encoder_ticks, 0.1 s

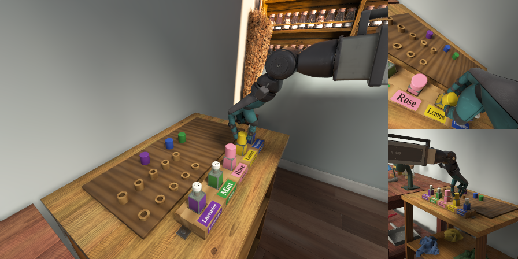R joints 7 82 31 -2 -54 5, 630 -60 94, -16 4 -99, 97 -19 -16, 23, tips 14 25 122, 24 62 123, 6 63 123, -8 28 68, -17 30 59. Torso joints 684. Camera 498 428 367, 47 -75 -46, -85 -52 -2
2129,2977,31,2030,1434,2104,23,14,25,122,24,62,123,6,63,123,-8,28,68,-17,30,59,684

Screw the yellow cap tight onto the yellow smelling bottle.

2076,2978,37,1828,1361,2554,8,16,37,118,23,55,121,6,57,120,-8,28,64,-16,31,58,684
